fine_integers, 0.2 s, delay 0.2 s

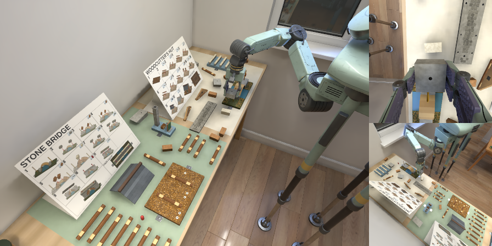R 580 129 130, 0 0 -100, 94 34 0, 47. Base. Camera 102 983 887, 48 -50 -72, -72 -69 0
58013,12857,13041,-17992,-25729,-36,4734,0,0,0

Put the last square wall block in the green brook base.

59994,6188,14369,-18729,-25241,13,3850,3,0,-1
